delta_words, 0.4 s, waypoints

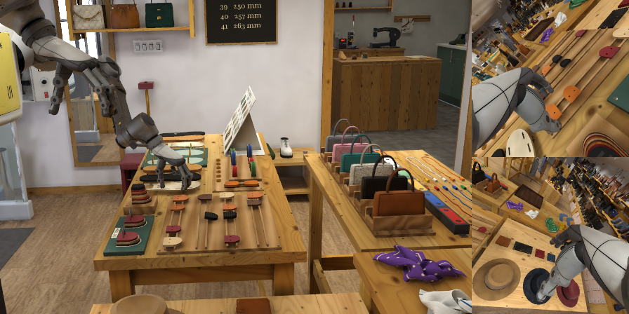R -312 183 963, 0 100 0, 98 0 -22, 104, tips 9 -10 133, 25 112 135, 7 113 135, -11 113 131. L -233 580 1584, 0 100 0, -96 0 27, 65, tips 12 -10 134, 26 -91 135, 6 -92 135, -11 -43 71. Base. Camera 1521, -1 29 96, 100 3 0

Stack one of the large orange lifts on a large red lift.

R right 0 tipaway 0 L right 21 down 35 away 31 ccw 19 close 1t500500500i500500500m500500500r500500499 B500500500
